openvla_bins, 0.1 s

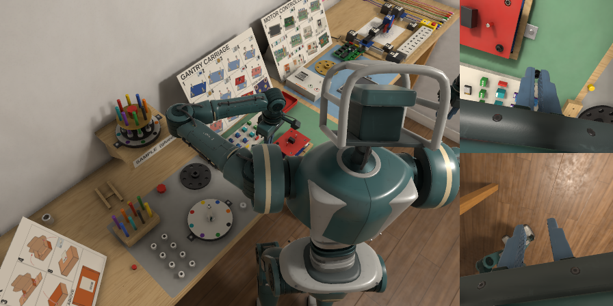R 813 -146 1353, 0 62 78, 96 22 -17, 30. L 139 -39 1292, -1 62 79, -61 62 -49, 7. Base. Camera 1946, 0 -62 -78

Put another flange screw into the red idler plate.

128 128 128 128 128 128 71 147 128 129 129 119 116 0 128 128 128
